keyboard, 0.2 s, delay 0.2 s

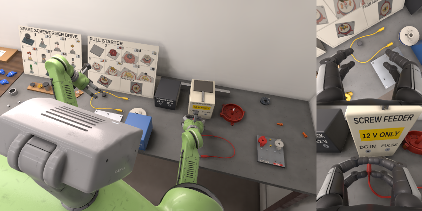R 169 931 633, 18 58 79, 98 0 -22, 0, tips 19 -6 129, 18 4 129, -18 11 130, -18 -12 131. L -353 831 764, 31 90 30, 69 0 -72, 75, tips 18 46 147, 18 -45 147, -18 -45 147, -18 45 147. Base. Camera 981, -1 79 62, 100 2 0

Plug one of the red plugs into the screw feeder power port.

R> d2 w11 q1
